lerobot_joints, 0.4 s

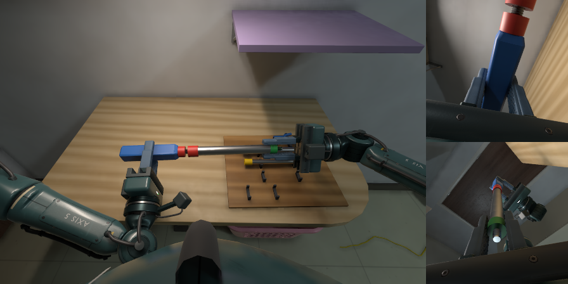R joints 32 61 -49 99 -22 59 -157, 417 -151 182, 3 100 -1, -54 0 -84, 23. L joints 70 33 -126 127 -46 -111 22, 429 127 179, 99 1 17, 17 -2 -99, 29. Torso joints 418. Base. Head -3 46. Camera 110 -4 528, 70 -4 -72, -5 -100 0
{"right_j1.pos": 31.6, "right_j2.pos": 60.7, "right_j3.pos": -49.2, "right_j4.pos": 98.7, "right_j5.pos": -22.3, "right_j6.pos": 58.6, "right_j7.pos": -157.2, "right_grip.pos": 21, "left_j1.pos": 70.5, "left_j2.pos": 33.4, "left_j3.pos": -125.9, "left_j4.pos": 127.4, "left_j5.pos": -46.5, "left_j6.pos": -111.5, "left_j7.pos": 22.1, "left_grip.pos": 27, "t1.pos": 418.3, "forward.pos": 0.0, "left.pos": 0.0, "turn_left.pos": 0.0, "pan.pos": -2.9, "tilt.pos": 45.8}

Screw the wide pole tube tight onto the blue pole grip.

{"right_j1.pos": 36.7, "right_j2.pos": 62.6, "right_j3.pos": -56.1, "right_j4.pos": 98.8, "right_j5.pos": -18.3, "right_j6.pos": 57.5, "right_j7.pos": -124.1, "right_grip.pos": 14, "left_j1.pos": 70.4, "left_j2.pos": 33.4, "left_j3.pos": -125.8, "left_j4.pos": 127.4, "left_j5.pos": -46.5, "left_j6.pos": -111.6, "left_j7.pos": 22.2, "left_grip.pos": 0, "t1.pos": 418.4, "forward.pos": 0.0, "left.pos": -0.1, "turn_left.pos": 0.0, "pan.pos": -2.9, "tilt.pos": 45.8}
